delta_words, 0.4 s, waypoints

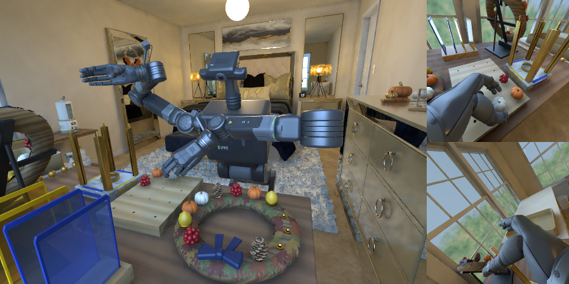R -387 -39 749, -33 18 -93, -94 -15 30, 96, tips 15 -12 123, 21 106 124, 4 106 125, -13 107 122, -28 104 102. L -153 291 692, -52 76 37, 58 0 82, 49, tips 15 -14 124, 24 -77 125, 6 -79 125, -10 -40 66, -21 -39 60. Base. Camera 357, -1 27 96, 100 4 0

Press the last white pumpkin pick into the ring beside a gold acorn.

R right 0 tipaway 0 L down 14 tipaway 0 close 13t500494500i500508500m500508500r500500499l500500500
